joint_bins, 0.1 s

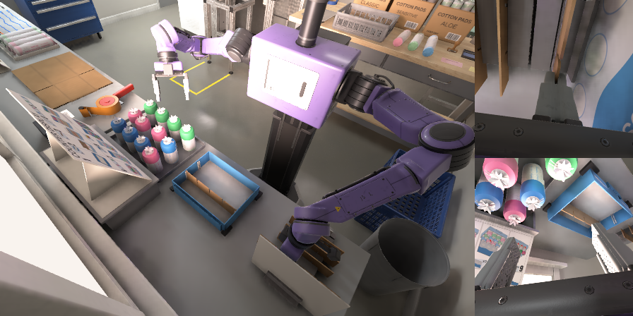R joints 148 117 56 137 -48 -109 19, 374 -333 277, 37 37 -85, -71 70 0, 94. L joints 113 48 47 93 -60 -69 -37, 559 290 110, 12 -1 -99, 99 -6 12, 2. Torso joints 775. Base. Camera 829 268 808, -53 -35 -77, -59 81 5

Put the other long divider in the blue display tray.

128 128 128 128 128 128 128 255 129 118 129 129 130 129 137 0 128 128 128 128
